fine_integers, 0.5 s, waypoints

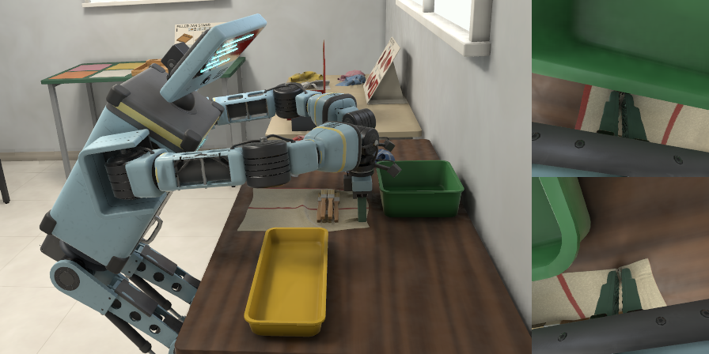R 625 -76 15, 2 1 -100, 0 -100 -1, 6. L 629 88 14, 3 1 -100, 0 -100 -1, 7. Base. Camera 569 -1430 645, -13 93 -35, 99 12 -6
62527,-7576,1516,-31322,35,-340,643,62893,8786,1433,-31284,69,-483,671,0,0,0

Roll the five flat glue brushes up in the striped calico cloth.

60683,-7680,4606,-31199,-92,-3209,437,61054,8910,4329,-31112,43,-3343,499,12,-9,-1
